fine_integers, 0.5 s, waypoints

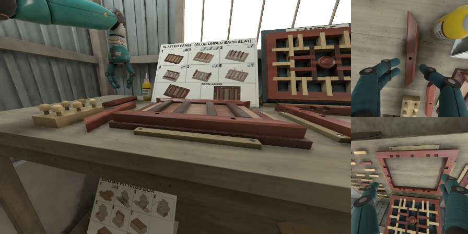R 370 -371 203, 29 -17 -94, 2 98 -17, 126, tips 0 -75 146, 12 74 147, -12 74 147. L 636 377 78, 0 2 -100, 7 -100 -2, 40, tips 0 29 145, 12 -28 147, -12 -28 146. Base. Head 14 17. Camera 181 23 95, 93 23 -30, 25 -97 0
37026,-37076,20253,-101,28333,-2495,12610,0,-7489,14558,1151,7367,14672,-1152,7367,14672,63552,37701,7773,-31207,-1054,55,3983,0,2915,14512,1152,-2782,14678,-1151,-2775,14645,0,0,0,2482,3002

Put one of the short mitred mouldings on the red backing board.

37031,-37083,20248,-100,28334,-2494,12610,0,-7487,14559,1151,7360,14675,-1152,7360,14675,63731,37278,1965,-31179,-927,-92,4021,0,2897,14510,1151,-2751,14670,-1152,-2744,14637,-1,-1,0,2488,3001
